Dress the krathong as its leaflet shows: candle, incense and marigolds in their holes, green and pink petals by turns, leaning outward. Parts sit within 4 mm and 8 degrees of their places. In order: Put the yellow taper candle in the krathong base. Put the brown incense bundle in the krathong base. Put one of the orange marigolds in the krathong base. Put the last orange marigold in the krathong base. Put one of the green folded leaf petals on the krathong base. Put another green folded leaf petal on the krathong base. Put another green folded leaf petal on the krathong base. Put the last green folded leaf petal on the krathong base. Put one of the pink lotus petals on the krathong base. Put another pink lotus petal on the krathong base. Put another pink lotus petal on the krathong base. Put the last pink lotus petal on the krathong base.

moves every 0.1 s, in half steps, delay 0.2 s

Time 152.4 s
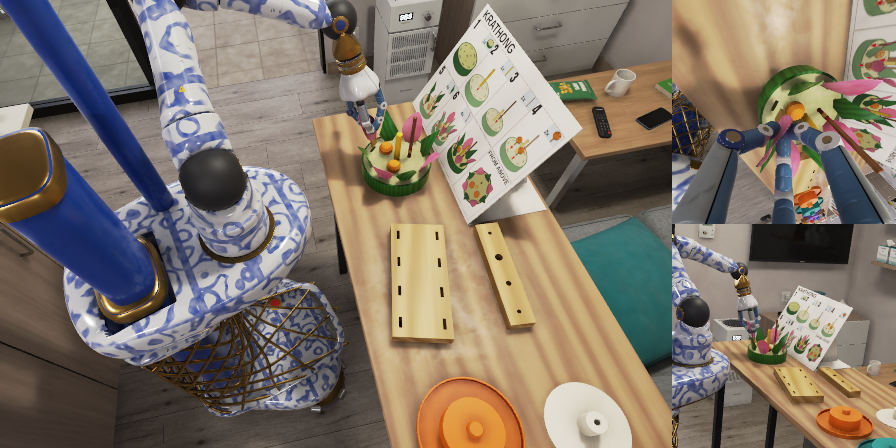C557 R515670427527594481579467448002t500487647i506503646m493503645e420587428

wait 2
R500500500501500503500
R502500501504500506500
R506502501505500512500
R507502499508500515500e536486500
R505506498507500512500
R503510499506500510500
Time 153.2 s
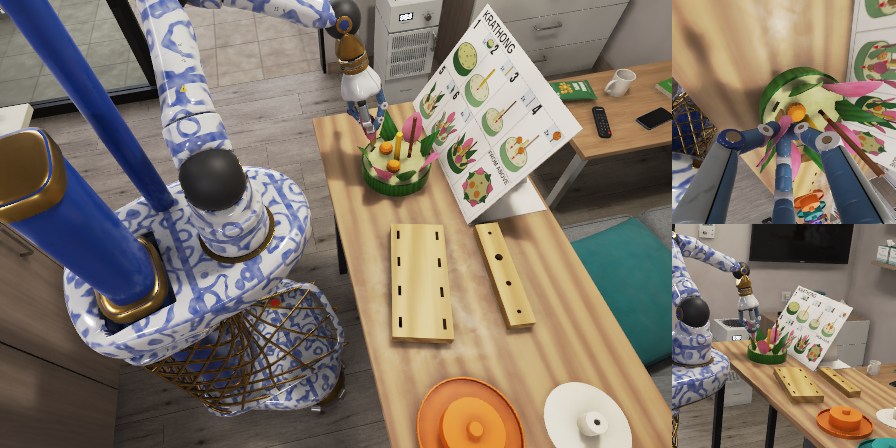C557 R515670427523596483580471448002t500487647i506503646m493503645e424586428

R502516501
R502520501
R500518500
R499512497
hold
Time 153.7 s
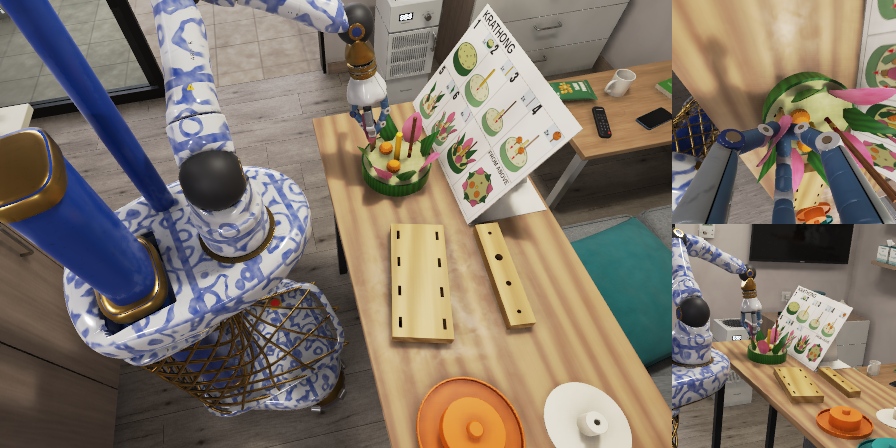C557 R516673427516598487582479446002t500487647i506503646m493503645e429585429

R500502500
hold
hold
hold
hold
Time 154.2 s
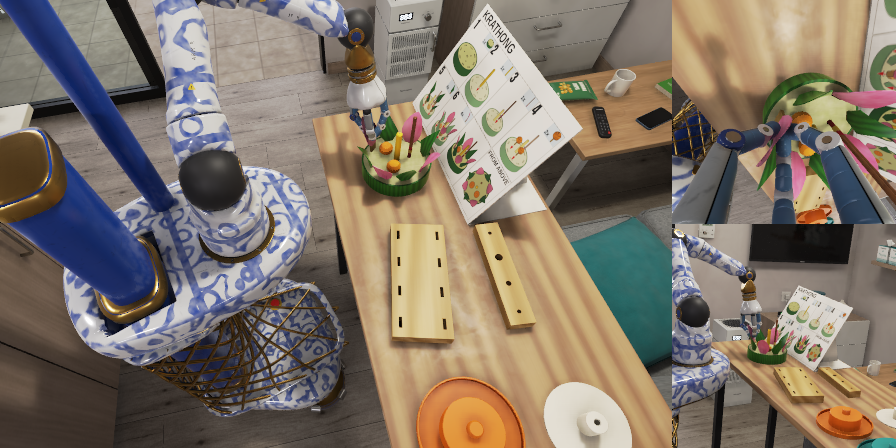C557 R516675427516598487582479446002t500487647i506503646m493503645e430585429

hold
R500508500
R500516500
R500522500
R499520497
R501512498
R500504500
hold
